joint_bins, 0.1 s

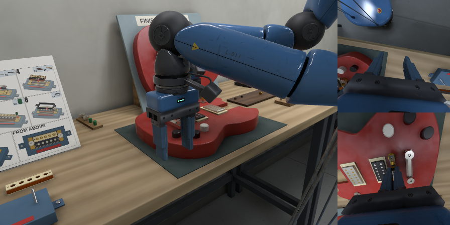R joints -38 25 73 0 -98 47, 480 93 89, 0 0 -100, 17 99 0, 9. L joints 21 -15 123 0 -108 -31, 318 309 100, 0 0 -100, 17 99 0, 55. Torso joints 805. Base. Camera 13 624 340, 67 -66 -35, -71 -70 -5

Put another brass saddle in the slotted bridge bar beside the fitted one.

128 128 126 128 130 128 15 128 128 128 128 128 128 150 128 128 128 128
